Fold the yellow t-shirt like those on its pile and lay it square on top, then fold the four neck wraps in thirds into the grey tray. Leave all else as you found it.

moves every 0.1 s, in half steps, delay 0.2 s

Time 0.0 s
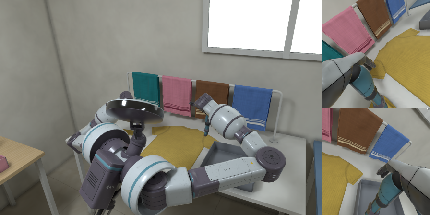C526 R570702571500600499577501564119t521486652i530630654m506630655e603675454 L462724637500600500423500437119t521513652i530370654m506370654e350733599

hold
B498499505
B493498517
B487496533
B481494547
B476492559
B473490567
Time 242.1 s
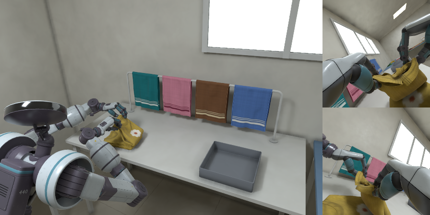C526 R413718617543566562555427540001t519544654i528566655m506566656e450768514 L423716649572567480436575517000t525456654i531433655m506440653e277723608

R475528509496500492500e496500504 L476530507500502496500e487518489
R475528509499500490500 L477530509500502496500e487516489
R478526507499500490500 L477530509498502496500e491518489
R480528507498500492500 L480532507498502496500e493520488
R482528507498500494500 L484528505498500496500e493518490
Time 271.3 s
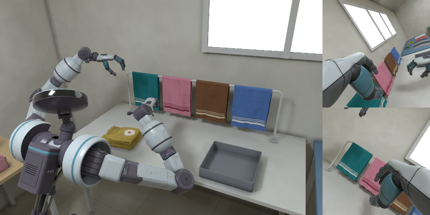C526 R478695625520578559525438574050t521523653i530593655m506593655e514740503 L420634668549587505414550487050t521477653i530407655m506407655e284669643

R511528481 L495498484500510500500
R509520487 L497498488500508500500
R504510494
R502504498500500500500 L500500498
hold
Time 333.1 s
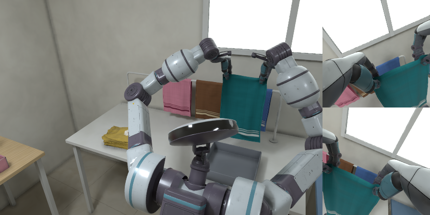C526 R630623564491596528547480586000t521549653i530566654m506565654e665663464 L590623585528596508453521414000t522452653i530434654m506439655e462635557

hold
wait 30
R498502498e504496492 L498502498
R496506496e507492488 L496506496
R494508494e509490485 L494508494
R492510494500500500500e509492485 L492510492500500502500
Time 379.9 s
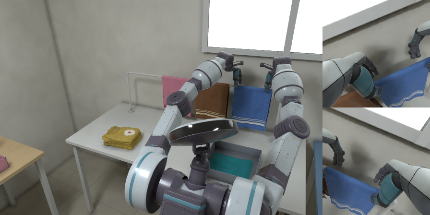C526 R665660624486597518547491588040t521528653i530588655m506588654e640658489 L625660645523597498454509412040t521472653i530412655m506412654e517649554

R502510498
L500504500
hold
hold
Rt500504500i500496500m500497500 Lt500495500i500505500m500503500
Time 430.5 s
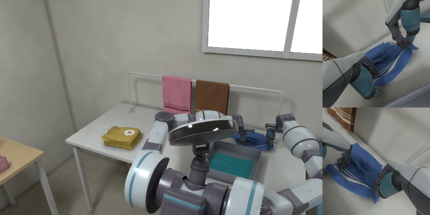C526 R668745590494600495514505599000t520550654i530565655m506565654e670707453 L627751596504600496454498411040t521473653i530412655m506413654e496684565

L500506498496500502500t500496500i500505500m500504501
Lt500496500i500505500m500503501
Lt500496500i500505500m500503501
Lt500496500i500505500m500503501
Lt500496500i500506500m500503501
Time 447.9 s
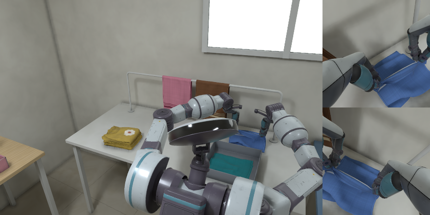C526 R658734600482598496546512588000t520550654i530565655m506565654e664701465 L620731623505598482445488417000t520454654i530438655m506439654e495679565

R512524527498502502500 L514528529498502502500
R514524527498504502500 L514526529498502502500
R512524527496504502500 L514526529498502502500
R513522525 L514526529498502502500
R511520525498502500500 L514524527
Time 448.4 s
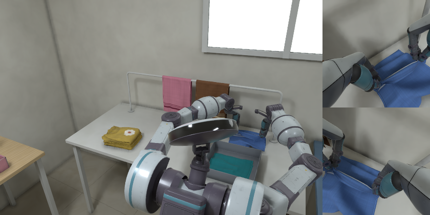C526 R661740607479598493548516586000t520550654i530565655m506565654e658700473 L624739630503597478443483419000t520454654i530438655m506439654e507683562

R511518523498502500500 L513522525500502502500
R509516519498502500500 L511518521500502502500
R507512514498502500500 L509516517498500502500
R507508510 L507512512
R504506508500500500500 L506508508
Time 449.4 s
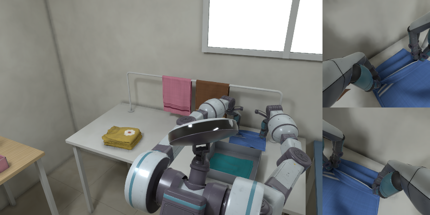C526 R665746614477597490549520585000t520550654i530565655m506565654e648699484 L628746639501597475443480421000t520454654i530438655m506439654e528687553

Rt503520493 Li499510496
R502500502t502510496i499496497m500503499 L502500504502502500500t502491496i500501499m500496499
R504500506502500498500t502490499i500513500m500516500 L504500506502502498500t502508499i500485502m500484501
R504500508506500496500t502481500i500524500m500522501 L504498506504500496500t501520500i500476501m500479501
R502500506506500496500t502475501i500523500m500516501 L502500506506500496500t500523501i500475500m500477501
R502498506506500496500m500512500 L502498506506500496500t500515500m500486500
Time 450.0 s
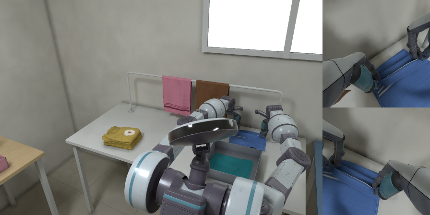C526 R665746615478597492549518585005t521547652i530571655m506574654e648699484 L628746639501597476442482421005t521455653i530430656m506429654e529687553

R502496506506500496500m500506500 L504498504506500496500t500505500i500493499m500492500
R504498502506500496500i500501500 L502498506506500494500e475496513
R502498502506500496500 L502500502506500494500
R500498502506500496500 L500498502506500496500
R500498502506500496500 L500498502506500496500
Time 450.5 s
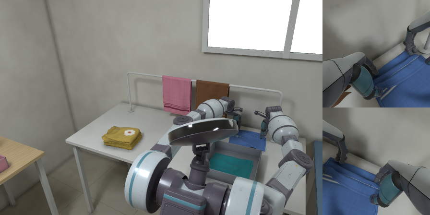C526 R666746617482598497550512586044t522525653i530591655m506590655e650700482 L629746641505598483441489420044t521474654i530410655m506410655e524687556

R502498502506500496500 L500498502504500496500
R500498500506500496500 L500496500504500496500
R500494498504498496500 L500492498504500496500
R498486498502496498500 L498486498
R498474500500496498500 L498478496502500500500
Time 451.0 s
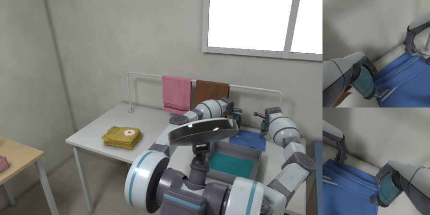C526 R666746617485599503550505586045t522525654i530590655m506590655e652702479 L629745642508599488441495419044t521474654i530410655m506410655e518687558

R498470498500496500500e506478500 L496472496
R498466496500494500500 L496468492
R500466494498494498500 L496466492500502502500
R498470492498496498500 L499470488
R497478490500496500500 L495478486
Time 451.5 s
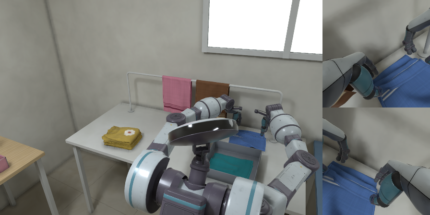C526 R666739617487599503547504588045t522525654i530590655m506590655e654699478 L629739641508599489441496419044t521474654i530410655m506410655e514684560

R493482484500494500500 L489482479502500502500
R487482477498494498500 L488482473
R484482469498494498500 L484482465
R484482463 L480482463500502502500e453482511
R482486461498494500500 L480484459e457482511
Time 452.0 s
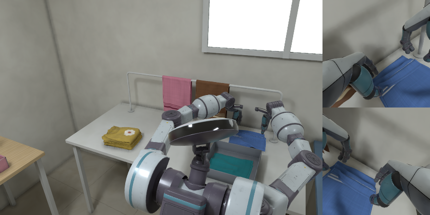C526 R664732612489599501542504591045t522525654i530590655m506590655e657697475 L626732635507599490440496420044t521474654i530410655m506410655e507681562

R482490461498494498500 L481488457500502502500e457486509
R482492465498494498500 L482492461e463490508
R482496465498494500500 L482496463500502502500e468494506
R484500467 L484502463e470496504
R486504469500496500500 L484506465
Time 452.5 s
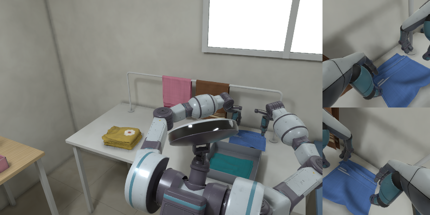C526 R659729602491600500537503593045t522525654i530590655m506590655e664698466 L621729624506599492439497420044t521474654i530410655m506410655e495677565

R486508471500494500500 L484510467
R486514471498494500500 L484514469500500502500
R488516471498494500500 L486516467
R488516473498494500500 L486518469
R489518475e511506479 L488518473
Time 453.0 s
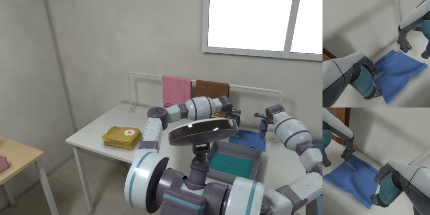C526 R656731594491600500534503594045t522525654i530590655m506590655e668701458 L617731615505600492439497421044t521474654i530410655m506410655e487677566

R489516479498498500500e511502481 L491514477e486498501
R495510488500498500500 L493508488500500502500
R498504496
hold
hold
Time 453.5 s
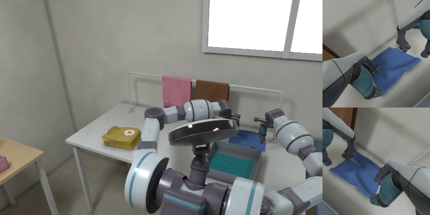C526 R653735588492600499531503595045t522525654i530590655m506590655e671703453 L614735609504600493439496421044t521474654i530410655m506410655e482677566

R500506500t500503500i500497500m500498500 L500508498t500497500i500502500m500503500
R498512498t500504500m500499500 L498514494500498498500i500503500
R496520496502500500500t500509498i500495499m500497499 L497522490502496498500i500503500
R496526496504500500500t500501500i500499500m500499500 L495526488502494498500
R496530494m500498500 L495528486502492498500
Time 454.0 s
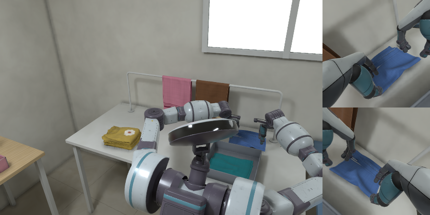C526 R653736588492600499531504595040t522528653i530588655m506589655e671704453 L614737608504600493440497420040t521472654i530412655m506412655e482678567

R496530494504500500500 L495528488502492498500
R494528494504500498500 L495528488502494498500
R496528494504500498500 L497528490502494496500
R498526496 L496524494502494498500e496506500
R498524498 L498522498502496500500e502502500
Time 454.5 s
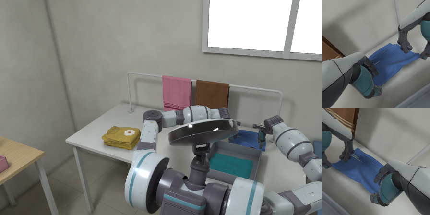C526 R652744586492600502531500595038t522529653i530587655m506587654e672708449 L612744605507600495445500416038t521471654i530413655m506412655e479682567

R498522498 L500520498
R498524498 L498522498
R500518500 L498516500
R500516500 L500514498
R500512500 L500510498
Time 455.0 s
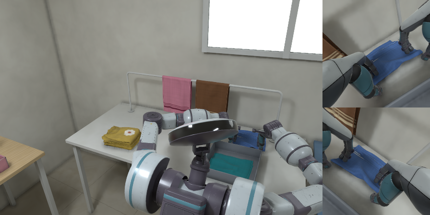C526 R651750586492600503531499595038t522529653i530587655m506587654e672712447 L612750604508600496447501415038t521471654i530413655m506412655e479684567

R500508500 L500508500
hold
R500506500
Rm500501501
hold
Rt500502500i500497500m500499501 Lt500497499i500502500m500502500
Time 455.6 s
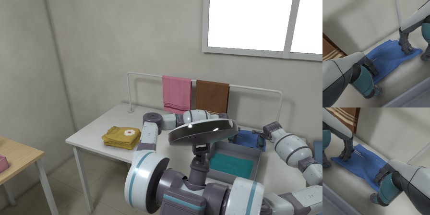C526 R651752586493600504530499595038t522529653i530587655m506587654e672713447 L612751604508600497447502415038t521471654i530413655m506413654e479686567

R502504502500500500500t500506500i500494500m500496500 Lt500494499i500505500m500505500
Ri500494500m500495500 L502504502500500500500i500505500
R502504504t500505500i500494500m500495500e500494500 L502504504t500496500i500505500m500505500
R502504506t499504500i500494500m500496501 L502504504t500497500i500505500m500504500
R502504506502500500500t499505500i500494500m500496501 L504504504t500497500i500505500m500504500
R502504506t500505500i500494500m500495501 L504504506500498498500t500497500i500505500m500504500
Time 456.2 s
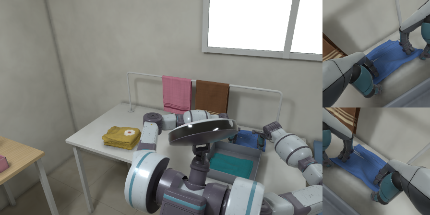C526 R651752586493600504530498595025t522535653i530580655m506581654e672713447 L612751604508600497447502415026t522465653i530419655m506419654e479686567

R504504504t500505500i500494500m500495500 L504504506t500497500i500505500m500503501
R504504506t500505500i500494500m500495500 L502502506500500500500t500497500i500505500m500503501
R504504506t500505500i500493500m500495500 L504502506t500496500i500506500m500503501
R504504506t500506499i500493499m500496500 L504504506t500496500i500506500m500504501
R504504506t500506499i500493499m500496500 L504504506t499496500i500506499m500504500
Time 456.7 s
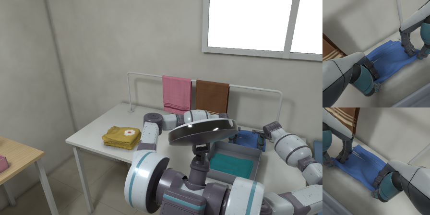C526 R652752588493600505530497595009t522542654i530570655m506573654e671713448 L613751606509600498448502415015t522461653i530427655m506426654e480686567

R502504506i500494499m500496500 L504504506t499496500i500506499m500504500
R502504506t500505500m500496501 Lt500496500i500505500m500504501
R502504506t499505500m500496501 L504504504t500495500i500504500
R502504504t499501499m500496500 Lt500495500i500505500m500504501
Rm500495500 L502504502t499494500m500505500
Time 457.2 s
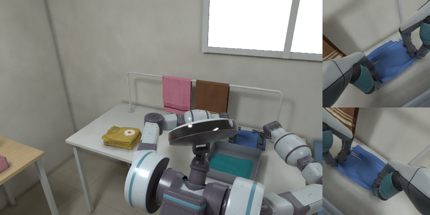C526 R652752589493600505530497595000t522546654i530564655m506566654e671712449 L614751607508600498448502415002t522456653i530435655m506433654e481686566

R502504502t500508498i500495499m500499500 Lt499493499m500505500
R502504502t501514497i500493498m500499499 Lt500494498i500505498m500501499
Rt501518495i499491496m500498498 Lt500488497i499509497m500503499
Rt501517495i499490496 Lt501483495i499512496m500504498
Lt501482494i499513495m501505498
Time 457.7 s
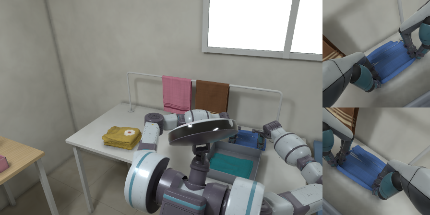C526 R652752590493600505530497595000t522547654i530563655m506563654e670712449 L614751607509600498448502415000t522455654i530436655m506436654e481686566

L500506502m501505498
hold
hold
R502500502 L500502502
R502498502 L502500502
R502494502 L502496502
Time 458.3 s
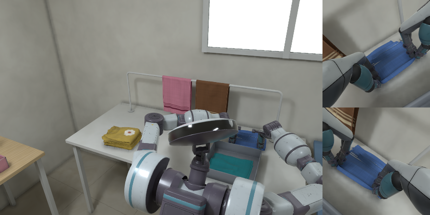C526 R652752590493600505530498595000t522549654i530564655m506563654e670712449 L614751607509600498448502415000t522455654i530436655m506437654e481686566

R502492502 L502492502
R502488502 L500488502
R500488502 L500488502
R500486502 L500488502
R500488502 L502486502e500488500
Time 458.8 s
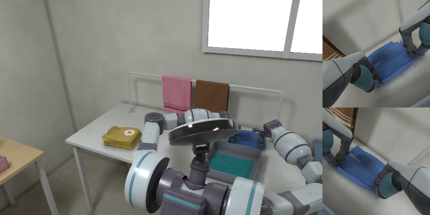C526 R653750590493600505530498595000t521550653i530564655m506563654e670712450 L614749608509600497448502415000t522455654i530436655m506437655e481686566

R502486502 L502484502e500486500
R502484502 L502482502e500488500
R502480502 L502482502e500490500
R500480502 L502480502
R502478502 L502478502
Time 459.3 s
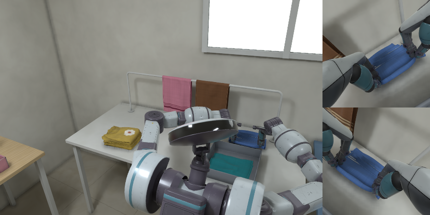C526 R653747591493600505530498595000t521550653i530564655m506563654e671710451 L615746608509600497448502415000t522455654i530436655m506437655e481683567

R502478502 L502478502
R502486502 L500486502
L500496500
R500500500
hold
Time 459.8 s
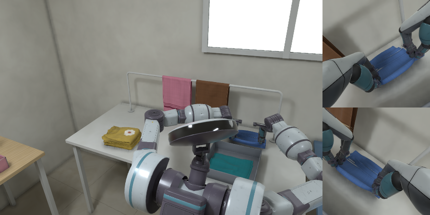C526 R653741591493600505530498595000t521550653i530564655m506563654e671708452 L615740609509600497448502415000t522455654i530436655m506437655e482681567

hold
R500494500e502492498 L500494502
R502488502e502488500 L502488504500500498500
R502480504502500500500 L502480504
R502476506 L502476504
R504470506500502502500 L504470506
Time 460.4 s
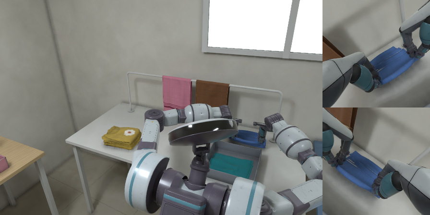C526 R654740591493600505530497595000t521550653i530564655m506563654e671707452 L615739609509600498448503415000t522455654i530436655m506437655e482680567

R504466506 L504466508
R504462508502502500500 L503460510500498498500e502476498
R503456510502502500500 L503456512
R504448508502502500500 L503450510
R504446508502502500500 L503448510500500498500
